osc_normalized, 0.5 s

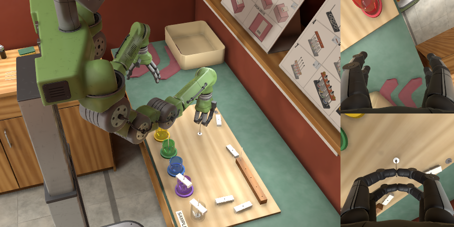R 541 140 91, 1 0 -100, 71 71 1, 0, tips 19 -8 130, 18 6 130, -18 6 130, -18 -6 130. L 345 475 162, 0 0 -100, -87 50 0, 126, tips 18 74 147, 18 -74 146, -18 -74 147, -18 74 147. Base. Camera 13 -1109 1301, 21 73 -65, 96 -30 -2

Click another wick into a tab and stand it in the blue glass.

[0.000, 0.000, 0.000, 0.000, 0.000, 0.000, 0.90, 0.002, -0.041, 0.009, -0.006, 0.047, 0.015, 0.000, 0.047, 0.016, 0.000, -0.047, 0.016, 0.000, 0.000, 0.000, 0.000, 0.000, 0.000, -1.00, 0.000, 0.000, 0.000, 0.000, 0.000, 0.000, 0.000, 0.000, 0.000, 0.000, 0.000, 0.000, 0.000, 0.000, 0.000]
